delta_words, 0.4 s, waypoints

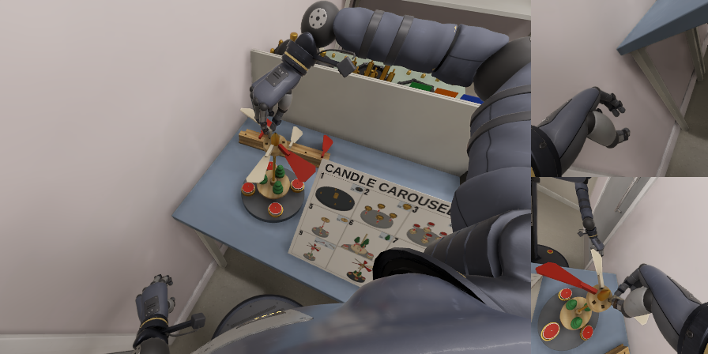R 10 372 398, -7 100 -2, -84 -7 -54, 0, tips 15 38 124, 16 56 126, 7 45 63, -10 43 56, -22 42 51. L -281 733 97, -11 97 23, 43 26 -87, 30, tips 15 -24 124, 23 -69 125, 7 -69 125, -10 -40 66, -21 -39 60. Base. Head -21 55. Camera 1419, 0 82 57, 100 0 0

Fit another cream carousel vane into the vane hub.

R down 12 away 1 open 1t501509497i501491497m500500500r500500500l500500500 L right 0t500500500i500500500r500500500l500500500 E501500
